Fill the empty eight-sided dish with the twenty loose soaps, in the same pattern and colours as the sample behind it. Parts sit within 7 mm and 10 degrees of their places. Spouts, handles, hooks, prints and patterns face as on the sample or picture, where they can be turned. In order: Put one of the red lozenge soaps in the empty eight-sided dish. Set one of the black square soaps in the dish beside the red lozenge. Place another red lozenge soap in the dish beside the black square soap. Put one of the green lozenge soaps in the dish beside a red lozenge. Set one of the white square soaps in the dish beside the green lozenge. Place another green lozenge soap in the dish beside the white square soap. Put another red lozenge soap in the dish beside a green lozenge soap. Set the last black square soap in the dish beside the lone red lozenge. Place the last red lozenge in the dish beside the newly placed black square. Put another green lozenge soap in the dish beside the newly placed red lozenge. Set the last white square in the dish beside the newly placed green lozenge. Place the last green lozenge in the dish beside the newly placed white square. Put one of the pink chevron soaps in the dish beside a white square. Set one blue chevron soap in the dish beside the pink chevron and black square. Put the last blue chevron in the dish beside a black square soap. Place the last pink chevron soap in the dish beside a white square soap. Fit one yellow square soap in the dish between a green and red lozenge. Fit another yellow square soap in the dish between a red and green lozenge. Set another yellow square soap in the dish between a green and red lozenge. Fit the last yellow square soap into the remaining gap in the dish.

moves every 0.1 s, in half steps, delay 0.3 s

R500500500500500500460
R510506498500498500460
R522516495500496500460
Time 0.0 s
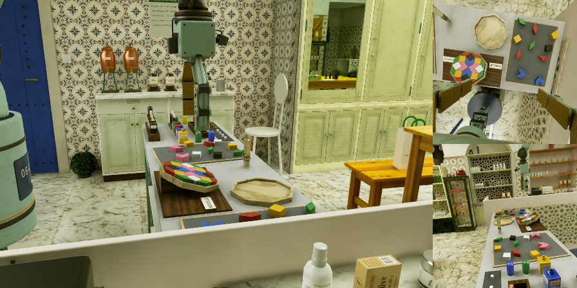C515 R485543465500600500524500403176e419361472

R541530492500492500460
R560544488500490500460
R575556486500486500460
R580566484501484498460
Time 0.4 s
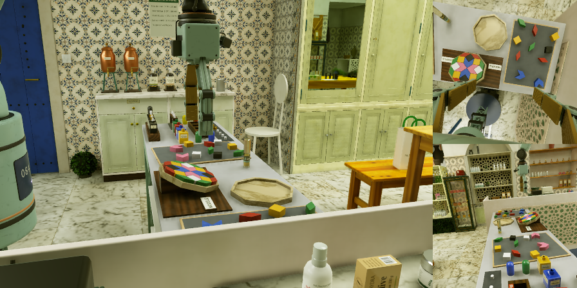C515 R490546465500600500527500404145e424364471

R580570484499486497460
R577574485500486496460
R572582487500486496460
R563586487498488495460
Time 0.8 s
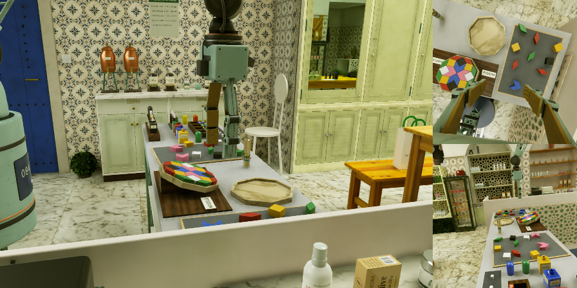C515 R506559461498600500537501407097e441377469

R551586488498490495471
R536578492
R522562495500496496500
R510544498
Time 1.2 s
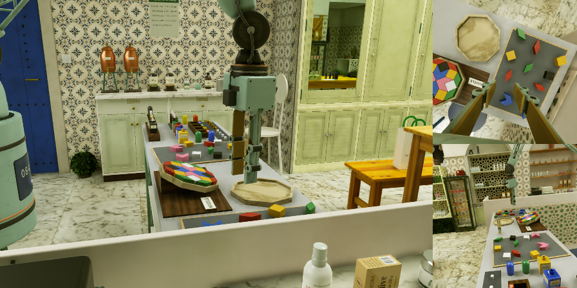C515 R520577459498600500545501411039e457393466

R504528500
R502514501
R500506500
R498502499499500497500
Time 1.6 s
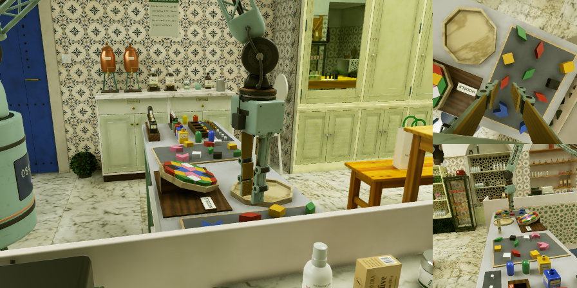C515 R523587458499600500547501411039e463401465

R500502500
hold
hold
hold
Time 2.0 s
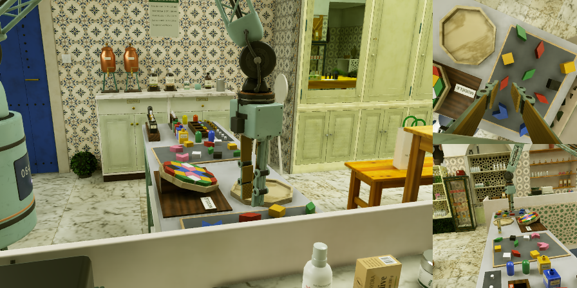C515 R523588458500600500547500411039e463402465

R497512501
R496524500
R497540501
R499546502
R500542500
